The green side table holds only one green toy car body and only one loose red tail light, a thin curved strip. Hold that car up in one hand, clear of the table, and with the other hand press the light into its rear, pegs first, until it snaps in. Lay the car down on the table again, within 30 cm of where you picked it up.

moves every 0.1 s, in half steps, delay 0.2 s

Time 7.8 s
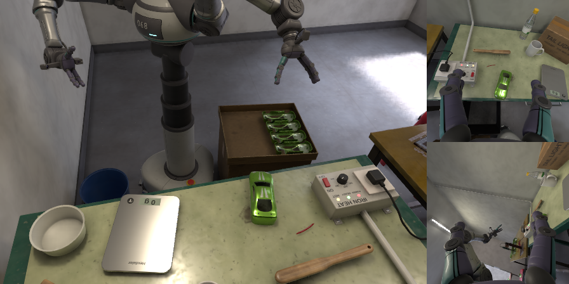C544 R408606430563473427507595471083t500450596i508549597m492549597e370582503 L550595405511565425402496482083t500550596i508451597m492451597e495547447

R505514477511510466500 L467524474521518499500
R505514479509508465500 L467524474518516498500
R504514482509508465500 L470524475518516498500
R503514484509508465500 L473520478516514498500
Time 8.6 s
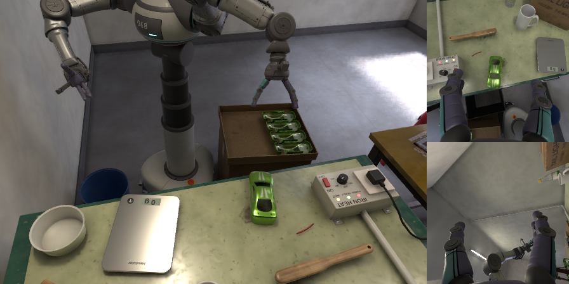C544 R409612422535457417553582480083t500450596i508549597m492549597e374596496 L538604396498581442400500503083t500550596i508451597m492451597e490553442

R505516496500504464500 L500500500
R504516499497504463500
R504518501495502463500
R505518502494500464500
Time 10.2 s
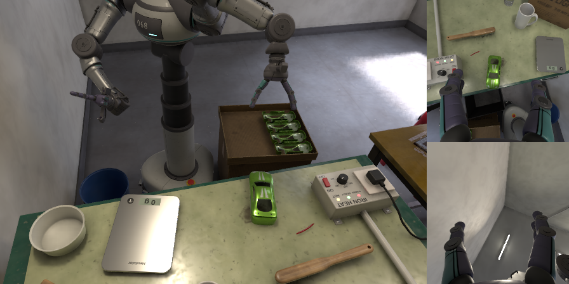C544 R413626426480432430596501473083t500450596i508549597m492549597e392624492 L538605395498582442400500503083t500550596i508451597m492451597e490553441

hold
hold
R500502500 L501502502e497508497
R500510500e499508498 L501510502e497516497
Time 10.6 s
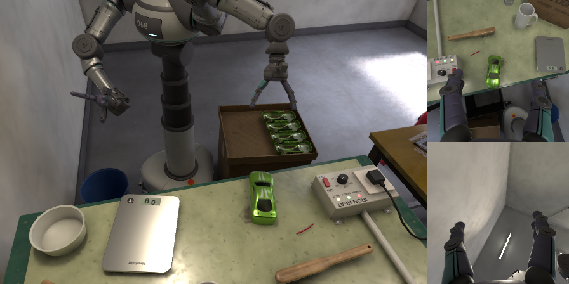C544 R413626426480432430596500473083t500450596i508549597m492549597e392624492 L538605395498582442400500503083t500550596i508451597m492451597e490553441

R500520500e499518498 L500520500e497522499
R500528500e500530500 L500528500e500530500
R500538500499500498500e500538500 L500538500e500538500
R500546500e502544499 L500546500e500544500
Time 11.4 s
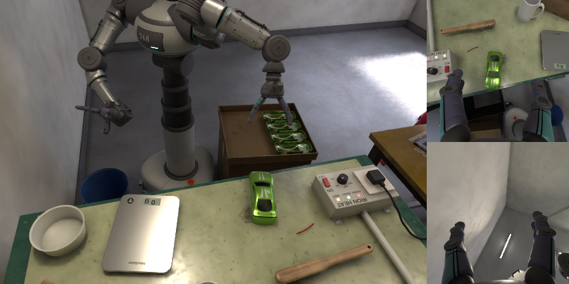C544 R413641426480432430596500473083t500450596i508549597m492549597e394638492 L538620395498582442400499503083t500550596i508451597m492451597e490567441

R500542500e498542501 L500542500e498542501
R500542500e500542500 L501542502e500542500
R501540502e498540501 L501540502e498542501
R501540502e498542501 L500540500e498542501
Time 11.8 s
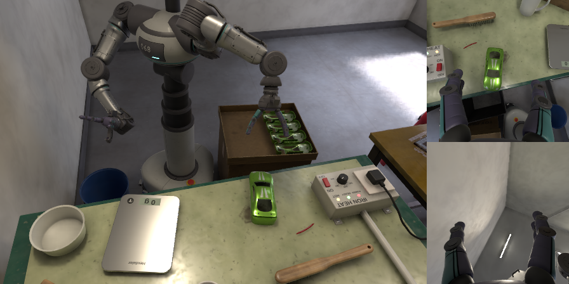C544 R413650426480432430596500473083t500450596i508549597m492549597e394647492 L538629395498582442400500503083t500550596i508451597m492451597e490576441

R500540500e498540501 L500540500e498542501
R500542500e500542500 L500540500e500542500
R500542500e500542500 L500542500e500542500
R500542500e500542500 L500544500e500542500
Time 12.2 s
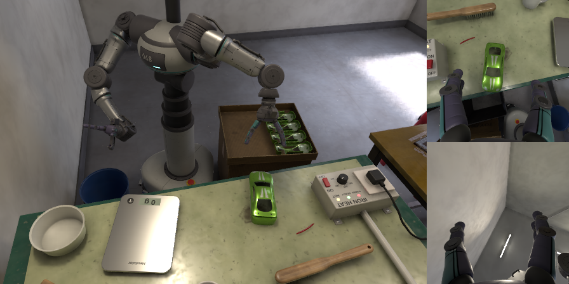C544 R413659426480432430596500473083t500450596i508549597m492549597e394656492 L538638395498582442400500503083t500550596i508451597m492451597e490586441

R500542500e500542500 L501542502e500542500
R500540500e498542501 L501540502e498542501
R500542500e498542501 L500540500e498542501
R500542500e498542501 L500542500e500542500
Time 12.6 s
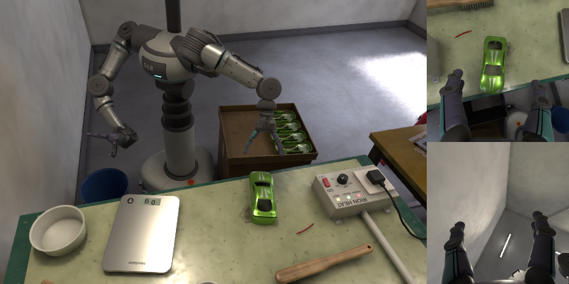C544 R413668426480432430596500473083t500450596i508549597m492549597e394665492 L538647396498582442400500503083t500550596i508451597m492451597e490595441

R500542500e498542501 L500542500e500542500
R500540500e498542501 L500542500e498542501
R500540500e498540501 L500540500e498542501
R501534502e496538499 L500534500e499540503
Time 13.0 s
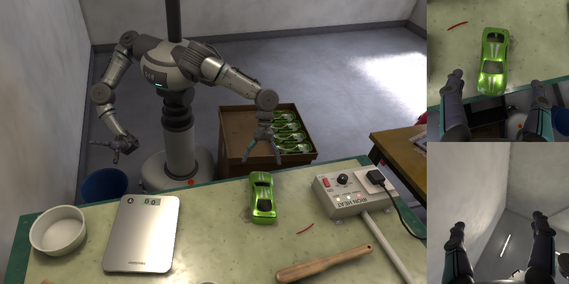C544 R413678426480432430596500473083t500450596i508549597m492549597e393675492 L538656395498582443400500503083t500550596i508451597m492451597e490604441

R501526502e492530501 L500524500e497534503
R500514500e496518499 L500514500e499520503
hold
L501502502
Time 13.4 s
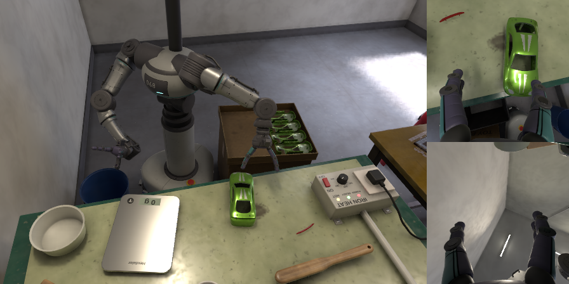C544 R413683426480432430596500473083t500450596i508549597m492549597e392681491 L538662395498582442400500503083t500550596i508451597m492451597e490611441

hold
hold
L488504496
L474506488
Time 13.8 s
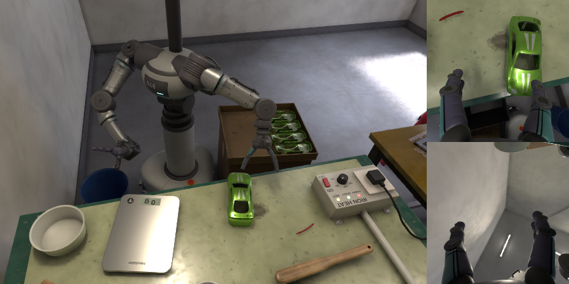C544 R413683426480432430596500473083t500450596i508549597m492549597e393681491 L538662395498582442400500503083t500550596i508451597m492451597e490611441

L456510478
L442516470499502498500
L445530460501502497500e462530490
L458542453e476538481
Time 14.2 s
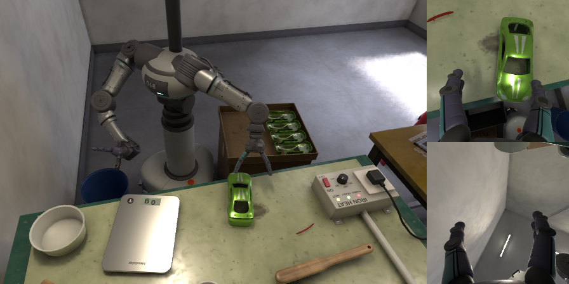C544 R413683426480432430596500473083t500450596i508549597m492549597e393681491 L529665391498582443400500503083t500550596i508451597m492451597e484613441

L475546460e493534479
L490542472e504528482
L500532481e507522485
L502524487
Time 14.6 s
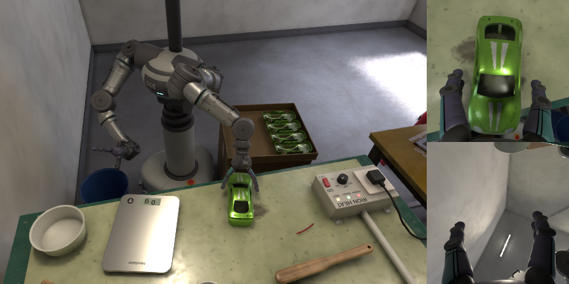C544 R413683426480432430596500473083t500450596i508549597m492549597e393681491 L523674383498582443400501504083t500550596i508451597m492451597e481620438

L500512494
hold
L500500500
hold
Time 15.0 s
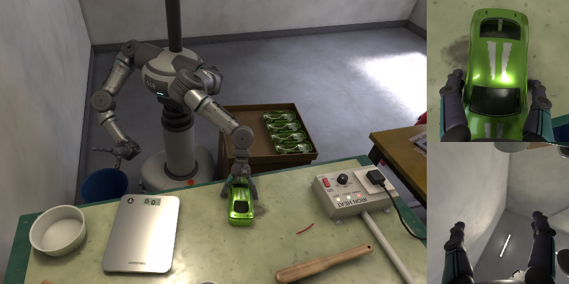C544 R413683426480432430596500473083t500450596i508549597m492549597e393681491 L523677381498582443400501504083t500550596i508451597m492451597e482622436

hold
Lt500498500i500502500m500502500
Lt500495500i500505500m500505500
Lt500495500i500505500m500505500
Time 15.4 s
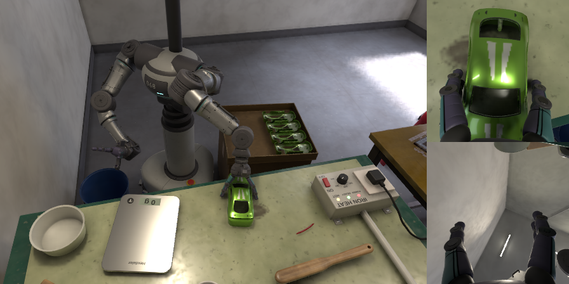C544 R413683426480432430596500473083t500450596i508549597m492549597e393681491 L523677381498582443400501504083t500549596i508451597m492451597e482622436

Lt500496500i500504500m500504500
Lt500496500i500504500m500505500
Lt500496500i500504500m500505500
Li500504500m500505500
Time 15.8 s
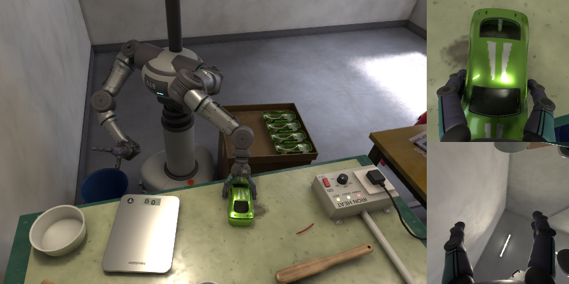C544 R413683426480432430596500473083t500450596i508549597m492549597e393681491 L523677381498582443400501504075t500543596i508457597m492457597e482622436

Lt500497500i500499500m500505500
Lm500505500
Lt500501500m500502500
Lt500491501i500510501m500509501
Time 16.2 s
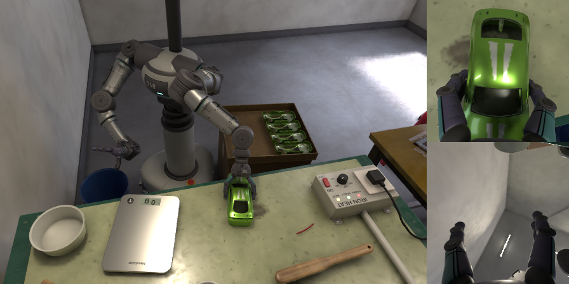C544 R413683426480432430596500473083t500450596i508549597m492549597e393681491 L523677381499582443400501504070t500540596i508458597m492460596e482622436

Lt500478500i500520501m500518501
Lt500469497i500526499m500526499
hold
Lt500470496i500525499m500527498
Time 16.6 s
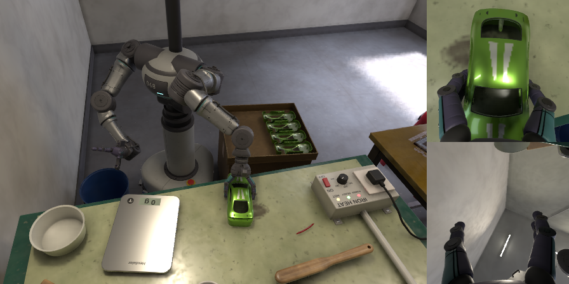C544 R413683426480432430596500473083t500450596i508549597m492549597e393681491 L523677381499582443400501504066t500538597i508461597m492462597e482622436

hold
hold
hold
hold
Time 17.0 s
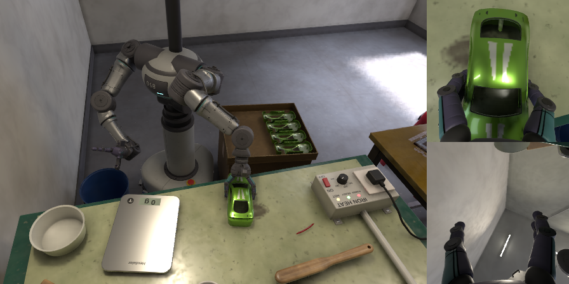C544 R413683426480432430596500473083t500450596i508549597m492549597e393681491 L523677381499582443400501504065t500538597i508461597m492462597e482622436

hold
hold
hold
L500498500
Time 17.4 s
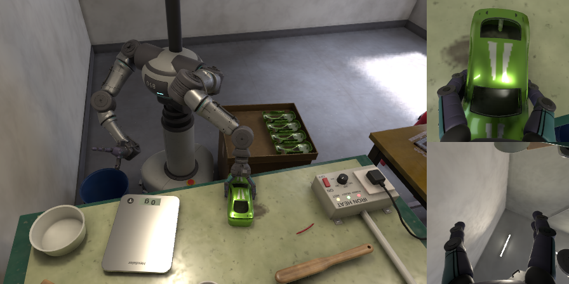C544 R413683426480432430596500473083t500450596i508549597m492549597e393681491 L523677381499582443400501504065t500538597i508461597m492461597e482622436

L500492500
L500482500
L500468500
L501462502
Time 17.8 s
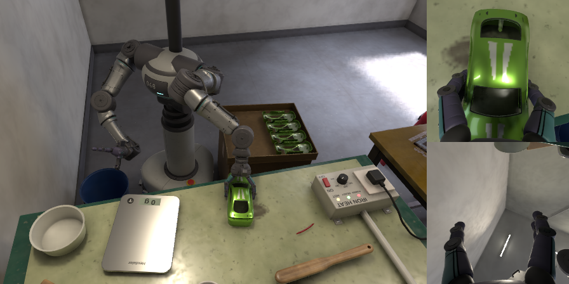C544 R413683426480432430596500473083t500450596i508549597m492549597e393681491 L523675381498582443400501504065t500538597i508461597m492462597e482621436

L501466502
L500474500
L500484500
hold
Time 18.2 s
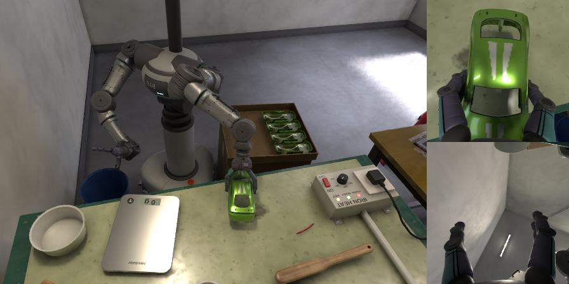C544 R413683426480432430596500473083t500450596i508549597m492549597e393681491 L524669381498582443400501504065t500538597i508461597m492462597e482618438

hold
hold
L485496501
L468492499500502500500
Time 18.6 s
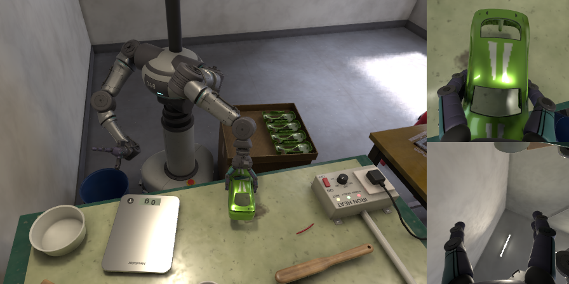C544 R413683426480432430596500473083t500450596i508549597m492549597e393681491 L524668381498582443400501504065t500538597i508461597m492462597e482618438

L442488497500504500500e457504517
L421484499500504500500e445506524
L404482500500504500500e437504533
L396482501502506499500e438504539
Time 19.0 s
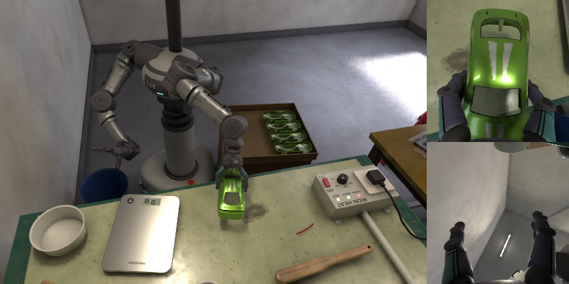C544 R413683426480432430596500473083t500450596i508549597m492549597e393681491 L512666381497582443400501506065t500538597i508461597m492462597e474618442

L393482504502506499500
L393482509502506499500e454492550
L395482514500506500500e471474555
L397484520501504502500e495452557
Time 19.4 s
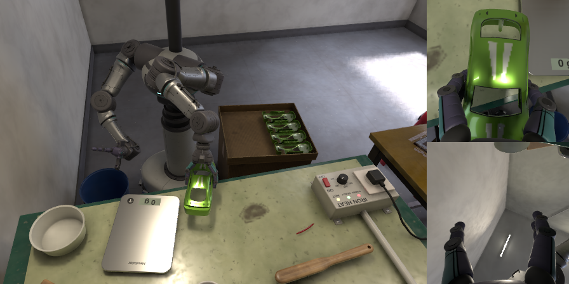C544 R413683426480432430596500473083t500450596i508549597m492549597e393681491 L489663381495583444400501510065t500538597i508461597m492462597e462618452

L398488528503504501500e513442555
L396488537502506499500e518448551
L399490545499508498500e515458548
L403494550500508500500e513468542
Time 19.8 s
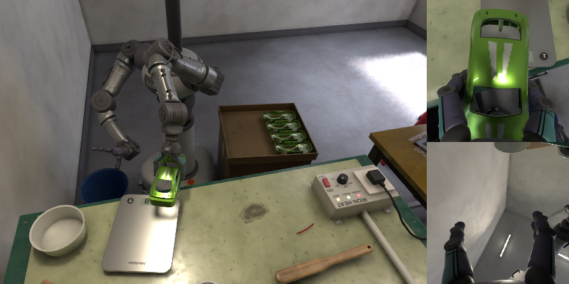C544 R413683426480432430596500473083t500450596i508549597m492549597e393681491 L467660387493584446401501513065t500538597i508461597m492462597e462608463

L408498556500506500500e511476536
L410500564502506499500e510480535
L417502570502506499500e508482533
L423506576503506501500e507486531
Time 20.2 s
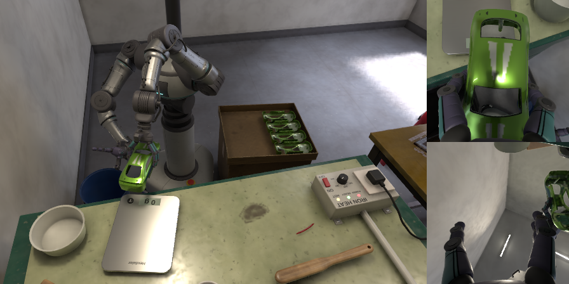C544 R413683426480432430596500473083t500450596i508549597m492549597e393681491 L447660399491584446402502519065t500538597i508461597m492462597e465602472

L429508581503504501500e506488530
L433510586502504499500e506492528
L438510588502506499500e504492524
L442512589502506499500e503496520
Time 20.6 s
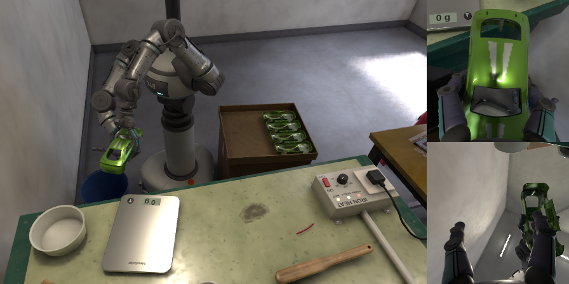C544 R413683426480432430596500473083t500450596i508549597m492549597e393681491 L431661417489584447403502523065t500538597i508461597m492462597e466600479

L447512585500504500500e501498515
L455510576500504500500e499500509
L468506558e498500505
L480504539e498502501
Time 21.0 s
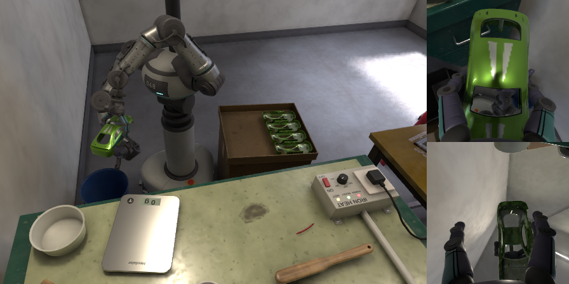C544 R413683426480432430596500473083t500450596i508549597m492549597e393681491 L420664435487585448404502526065t500538597i508461597m492462597e466599482

L490502519500502500500e499502498
Le499500498
hold
hold
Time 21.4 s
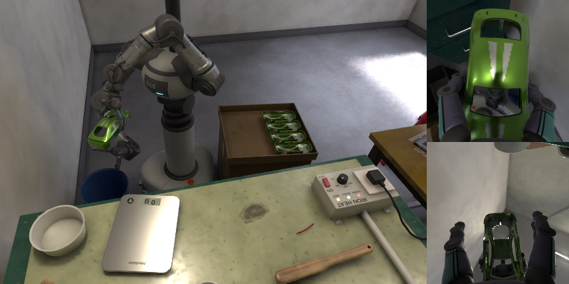C544 R413683426480432430596500473083t500450596i508549597m492549597e393681491 L417665440487585448404502528065t500538597i508461597m492462597e465600482

hold
R500488500
R499474498
R498456494
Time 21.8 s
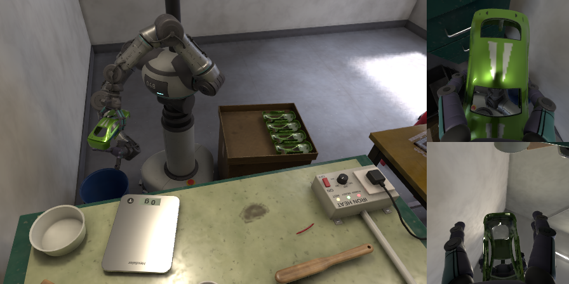C544 R413683426480432430596500473083t500450596i508549597m492549597e392681491 L417665440487585448404502528065t500538597i508461597m492462597e465599482

R499442490 Lt500471496i500526499
R497444486
R496456484
R498466488
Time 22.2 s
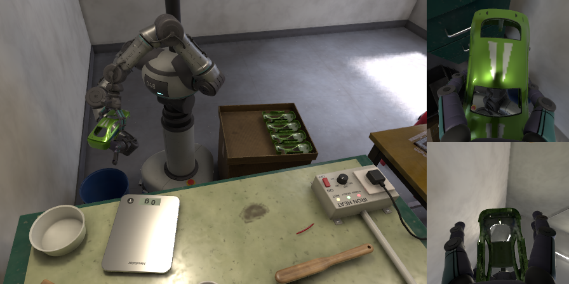C544 R412672424480432430596500473083t500450596i508549597m492549597e388675490 L417665440487585448404502528065t500538597i508461597m492462597e465599482

R497476491
R498486494
hold
hold
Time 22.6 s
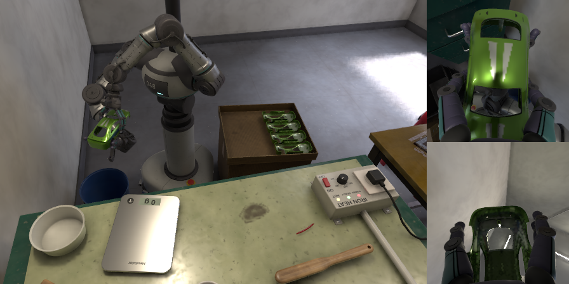C544 R412667422480432430596500473083t500450596i508549597m492549597e387672490 L417665440487585448404502528065t500538597i508461597m492462597e465599482

hold
Rt500503500i500497500m500497500
Rt500505500i500495500m500495500
hold
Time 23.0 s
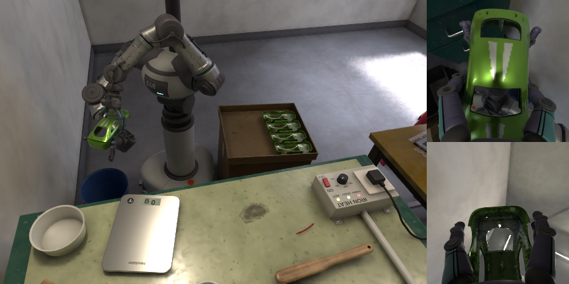C544 R412667422480432430596500473083t500451596i508548597m492548597e387672490 L417665440487585448404502528065t500538597i508461597m492462597e465599482

Rt500504500i500496500m500496500
Rt500504500i500496500m500496500
Ri500496500m500496500
Rt500503500i500496500m500496500
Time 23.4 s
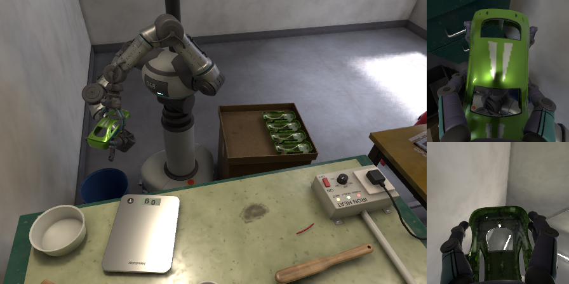C544 R412667422480432430596500473074t500457596i508542597m492542597e387672490 L417665440487585448404502528065t500538597i508461597m492462597e465599482

Rt500503500i500496500m500501500
Ri500496500
Rt500499500i500499500m500499500
Rt500513501i500489501m500487501
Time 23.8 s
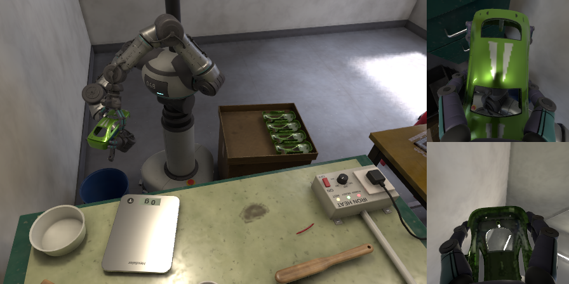C544 R412667422480432430596500473069t500460596i508539597m492542597e387672489 L417665440487585448404502528065t500538597i508461597m492462597e465599482

Rt500529498i500477500m500475500
Rt500538493i500469497m500469498
hold
Rt500537491i500470495m500468496
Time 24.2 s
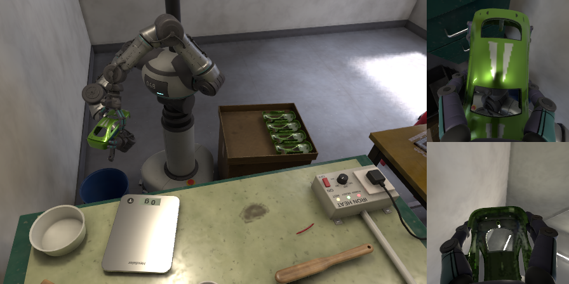C544 R412667422480432430596500473065t500462597i508537597m492539597e387672489 L417665440487585448404502528065t500538596i508461597m492462597e465599482

hold
hold
hold
hold
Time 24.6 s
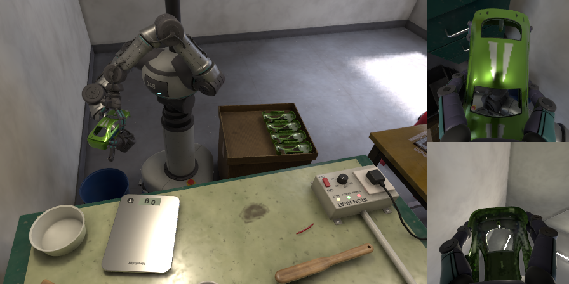C544 R412667422480432430596500473064t500462596i508537597m492539597e387672489 L417665440487585448404502528065t500538596i508461597m492462597e465599482

L500500500t500485500i500513501m500514501
Lt500501500i500500501m500500501
Li500499500m500499500
hold
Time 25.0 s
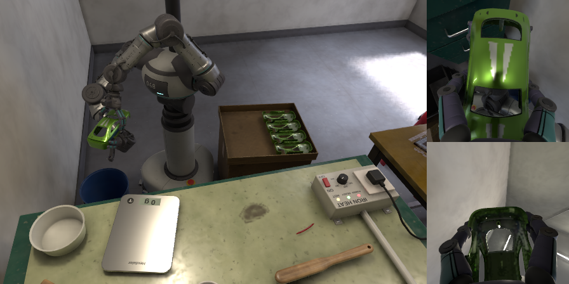C544 R412667422480432430596500473064t500462596i508537597m492539597e387672489 L417665440487585448404502528067t500539596i508460597m492461597e465599482

Lt500500501i500499500m500499500
Lt500501500
Lt500504500i500495500m500496500
Lt500508500i500493500m500493500
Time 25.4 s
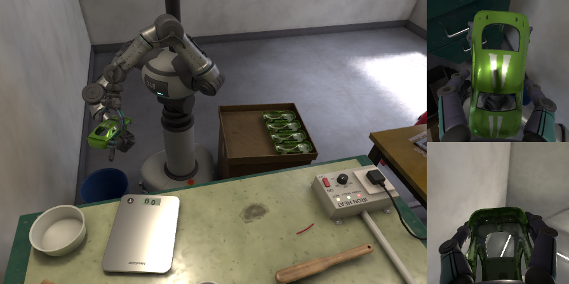C544 R412667422480431430596500473064t500462596i508537597m492538597e387673489 L417665440487585448404502528071t500541597i508458597m492459597e465599482

Lt500508500m500492500
Lm500495500
hold
hold
